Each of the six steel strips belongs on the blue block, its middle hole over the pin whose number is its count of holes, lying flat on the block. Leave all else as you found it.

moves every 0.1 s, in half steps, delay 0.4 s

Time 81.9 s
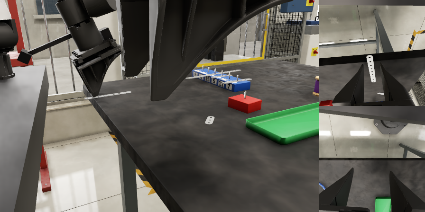C520 R497515305504600505469496595075 L461544393532594511459503591034

hold
L492518499501498503500
hold
hold
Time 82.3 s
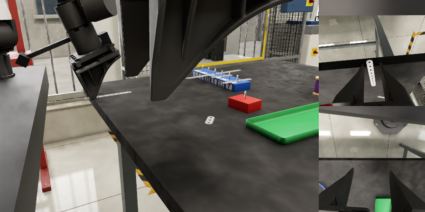C520 R497515305504600505469496595075 L460546393531594512458503591034

L492516499501498503466
hold
L488518504503498503500
L487518505
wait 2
L493488508501502503500
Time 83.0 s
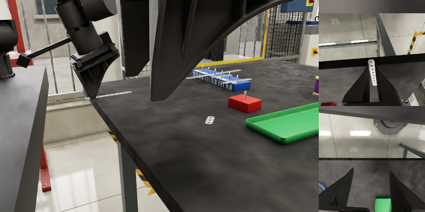C520 R497515305504600505469496595075 L461546392533594510458504591012

L500462511497504501500
L511454522500506506500
L528450531501510509500
L566446544
L593452557499510502500
L603468570501510503500
L606482580503510503500
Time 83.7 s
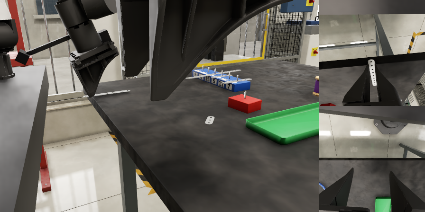C520 R497515305504600505469496595075 L462543395531595511458503591012

L604488583
L604492583501512503500
L604494583501510503500
L604498583
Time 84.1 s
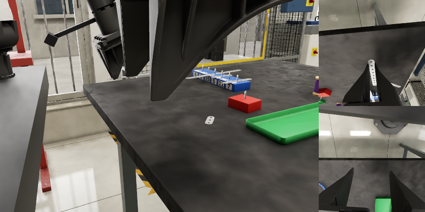C520 R497515305504600505469496595075 L478536405534593512458504591012

L600502577500510504500
L595506575
L582512568500508504500
L572516562
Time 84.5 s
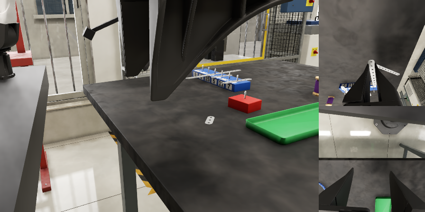C520 R497515305504600505469496595075 L496534418536592514459503591012

L563518552498506506500
L557520545498506506500
L548524537
L539526531498506504500
